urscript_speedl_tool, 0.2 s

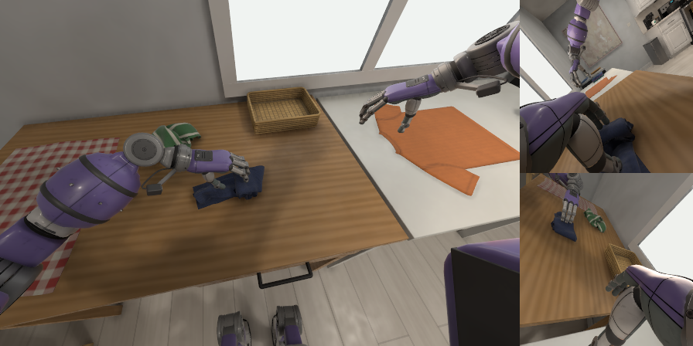R 360 327 417, 0 100 0, -91 0 42, 90, tips 15 -6 124, 21 100 125, 4 99 125, -12 100 121. L -76 412 270, 34 94 7, -92 35 -17, 57, tips 15 -11 124, 21 -83 125, 4 -82 125, -13 -83 122. Base. Head -6 54. Camera 1260, 0 81 59, 100 0 0

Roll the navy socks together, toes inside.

speedl(in_tool([0.000, 0.000, 0.000, 0.00, 0.00, 0.00]), a=5) # right
rq_move(14) # right
set_thumb([0.000, 0.000, 0.000]) # right
set_index([0.000, 0.000, 0.000]) # right
set_middle([0.000, 0.000, 0.000]) # right
set_ring([0.000, 0.000, 0.000]) # right
speedl(in_tool([0.003, 0.039, -0.029, -0.25, 0.01, 0.00]), a=5) # left
rq_move(106) # left
set_thumb([0.000, 0.000, 0.000]) # left
set_index([0.000, 0.000, 0.000]) # left
set_middle([0.000, 0.000, 0.000]) # left
set_ring([0.000, 0.000, 0.000]) # left
set_base([0.000, 0.000, 0.00])
set_head([0.00, 0.00])
